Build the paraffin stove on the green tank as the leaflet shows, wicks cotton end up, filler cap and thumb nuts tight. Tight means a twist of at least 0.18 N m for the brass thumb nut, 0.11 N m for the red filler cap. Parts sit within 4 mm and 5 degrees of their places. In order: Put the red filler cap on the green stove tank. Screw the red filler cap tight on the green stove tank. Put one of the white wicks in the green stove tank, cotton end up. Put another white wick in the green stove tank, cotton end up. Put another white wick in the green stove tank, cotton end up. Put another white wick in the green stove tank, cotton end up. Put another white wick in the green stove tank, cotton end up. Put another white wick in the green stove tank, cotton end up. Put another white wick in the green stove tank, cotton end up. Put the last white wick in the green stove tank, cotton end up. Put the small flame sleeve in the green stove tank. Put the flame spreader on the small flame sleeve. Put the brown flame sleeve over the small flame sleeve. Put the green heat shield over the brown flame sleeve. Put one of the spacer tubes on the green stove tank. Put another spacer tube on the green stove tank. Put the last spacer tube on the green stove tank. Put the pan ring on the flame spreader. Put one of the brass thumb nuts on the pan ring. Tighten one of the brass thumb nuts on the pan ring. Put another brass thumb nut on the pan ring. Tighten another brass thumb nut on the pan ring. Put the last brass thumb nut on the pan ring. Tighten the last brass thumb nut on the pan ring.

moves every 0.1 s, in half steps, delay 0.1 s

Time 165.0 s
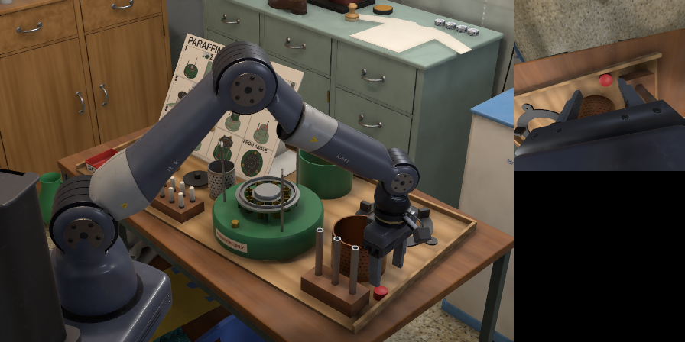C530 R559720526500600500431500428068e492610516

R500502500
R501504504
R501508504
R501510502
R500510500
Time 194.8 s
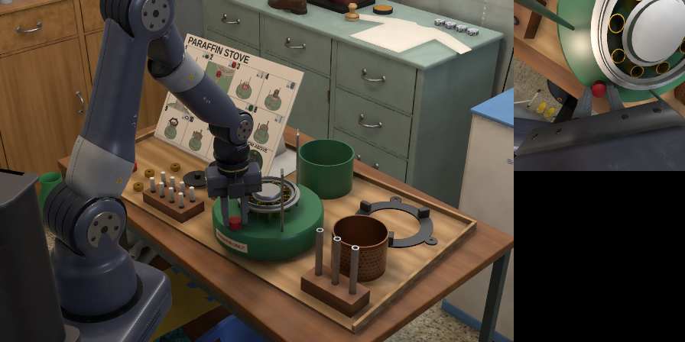C530 R485715564500600500599500517028e450586532

R500500500500538500500
R500500500500578500500
R500500500500594500500
R499500498500592500500
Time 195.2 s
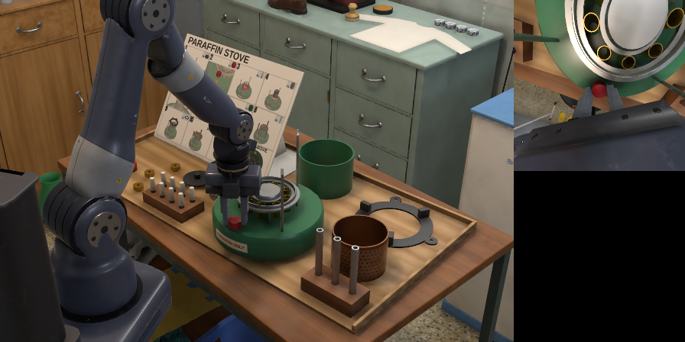C530 R485715564500600500598500480027e450586532

R499500498500580500500
R499500498500564500500
R499498498500538500500
hold
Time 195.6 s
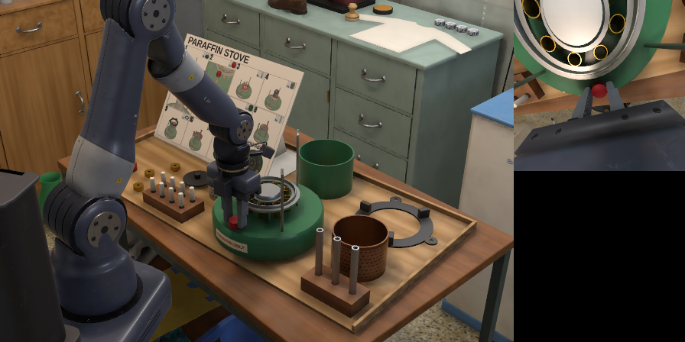C530 R485715564500600499574499433029e450586532

hold
R500498500502502499515
R500498500502502499506
R500500500500500500500
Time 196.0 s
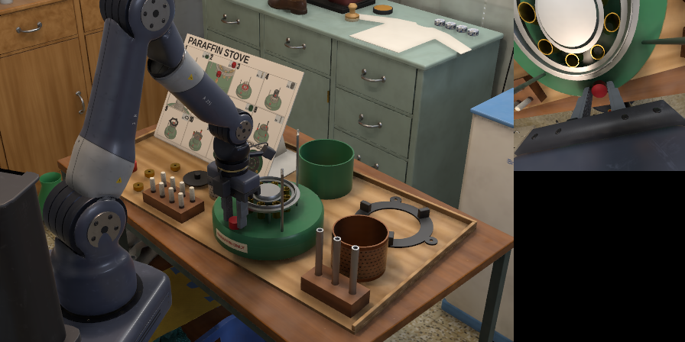C530 R485715564500600500572500431035e450586532

hold
hold
hold
R499484498
R499466498500500500503
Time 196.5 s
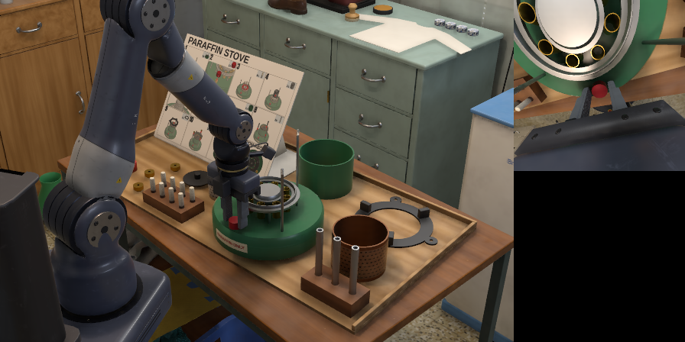C530 R485715564500600500572500431034e450586532

R495442497
R487424500500500500493
R470418512
R452426526501500502491
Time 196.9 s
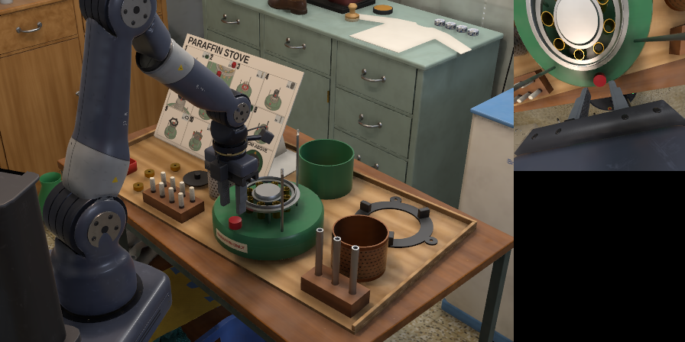C530 R483703564501600500572499431036e442582525

R441444544
R437464560500500500497
R439482572
R441496578
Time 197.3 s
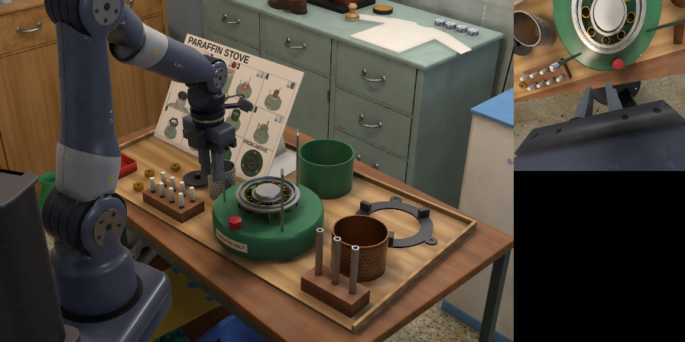C530 R472690573501600500572499431024e432579519

R448512581
R458526585
R470546579
R483562566501500502503
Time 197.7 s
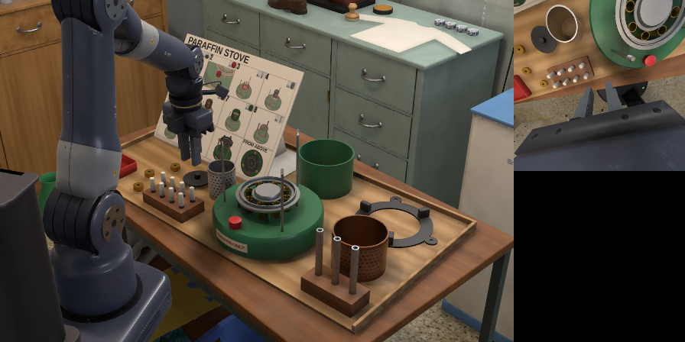C530 R459693593501600500572499431024e434583534

R496570545
R502566525
R503550510503498501496
R503528501
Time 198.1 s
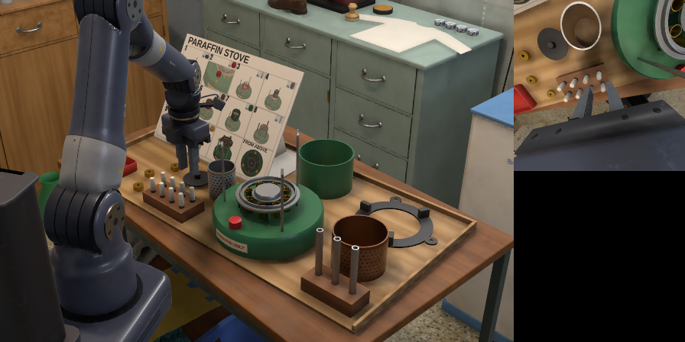C530 R458706602500600499572499431027e437588545

R501512497500500500500
R501504497
hold
hold
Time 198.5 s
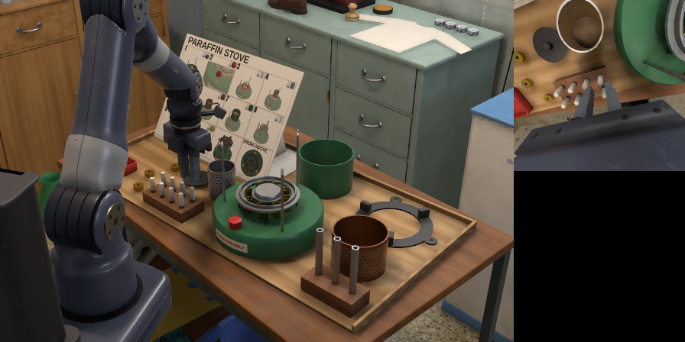C530 R458710602500600499573500431023e438589548

hold
R501510497
R501522497
R503534497
R503538497502502499500
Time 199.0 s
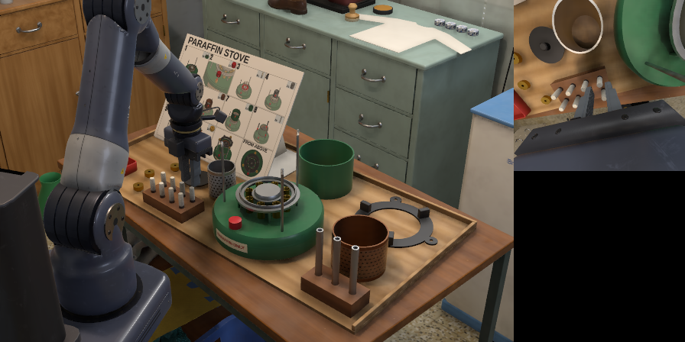C530 R459713602500600500573500431023e439590549

R502530499
R499520498
R499510498
hold
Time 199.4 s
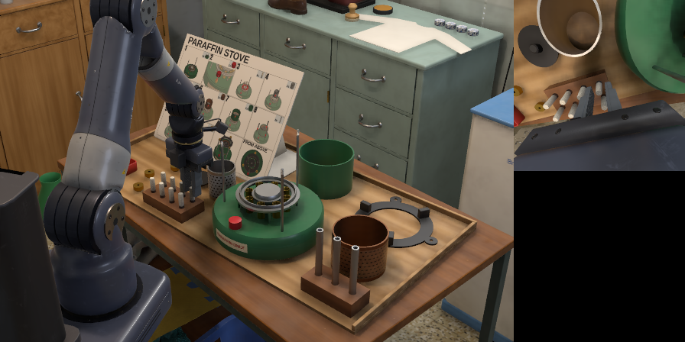C530 R459719602500600500572500430023e441593554

hold
R500498500500500500477
hold
hold
hold
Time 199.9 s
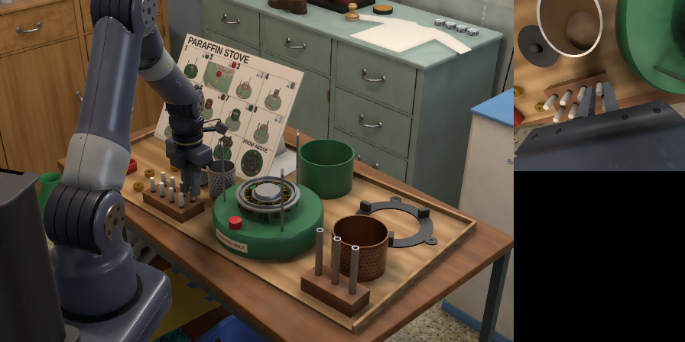C530 R459719602500600500572500431012e441593554

hold
hold
R501482497
R501462497
R499438498
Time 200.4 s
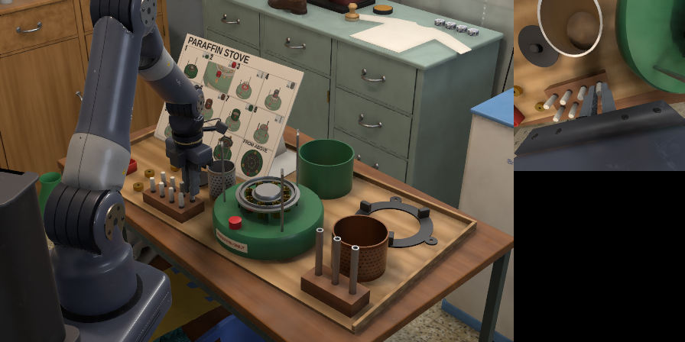C530 R459717602500600500572500431011e440591551

R504422501
R524410503
R549412503
R574424495
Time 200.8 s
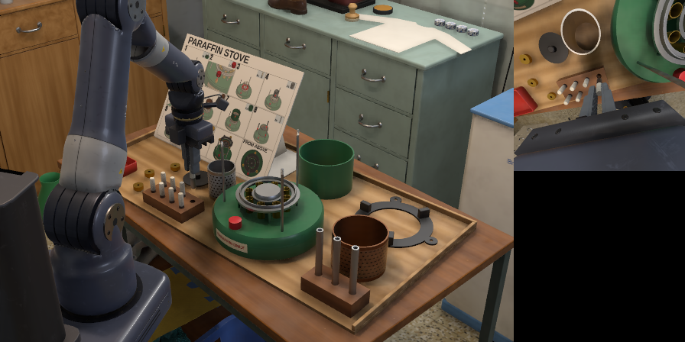C530 R463699602500600500572500431011e438586541

R589442482
R596456472
R599462467
R599468460
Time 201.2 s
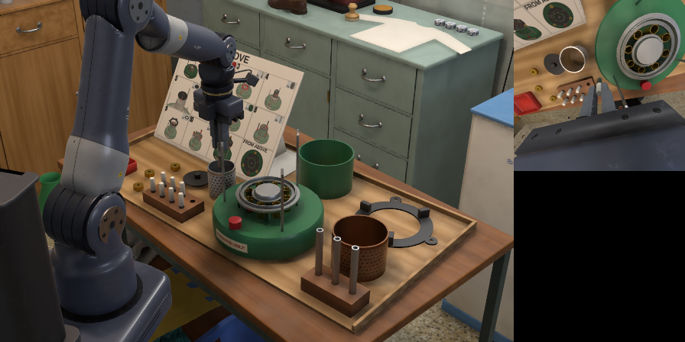C530 R482687598500600500572500430011e443585536

R597474455
R596480446499498498500
R593488443
R572506443
